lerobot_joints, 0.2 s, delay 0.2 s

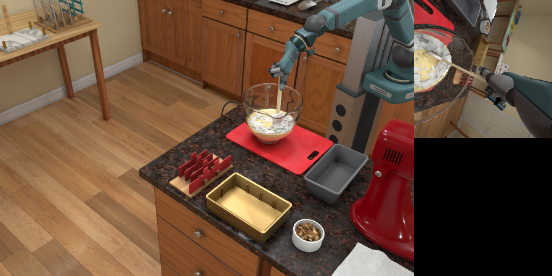R joints 94 29 75 22 -76, -23 -722 1201, -62 -52 -59, 73 -66 -19, 0, tips 66 95 79, 22 46 59, 5 45 53. Torso joints 642. Base. Camera 968 -1634 1915, -66 45 -60, 55 83 1
{"j1.pos": 94.3, "j2.pos": 28.9, "j3.pos": 74.7, "j4.pos": 22.3, "j5.pos": -75.8, "grip.pos": 0, "thumb_x.pos": 65.6, "thumb_y.pos": 95.0, "thumb_z.pos": 79.5, "index_x.pos": 22.5, "index_y.pos": 45.8, "index_z.pos": 58.5, "middle_x.pos": 5.1, "middle_y.pos": 44.9, "middle_z.pos": 53.5, "t1.pos": 641.5, "forward.pos": 0.0, "left.pos": 0.0, "turn_left.pos": 0.0}

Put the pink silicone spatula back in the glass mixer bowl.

{"j1.pos": 95.6, "j2.pos": 28.7, "j3.pos": 67.9, "j4.pos": 28.4, "j5.pos": -78.9, "grip.pos": 0, "thumb_x.pos": 64.5, "thumb_y.pos": 95.4, "thumb_z.pos": 79.8, "index_x.pos": 23.0, "index_y.pos": 47.5, "index_z.pos": 56.4, "middle_x.pos": 5.1, "middle_y.pos": 46.8, "middle_z.pos": 52.0, "t1.pos": 641.5, "forward.pos": -0.1, "left.pos": 0.0, "turn_left.pos": 0.0}
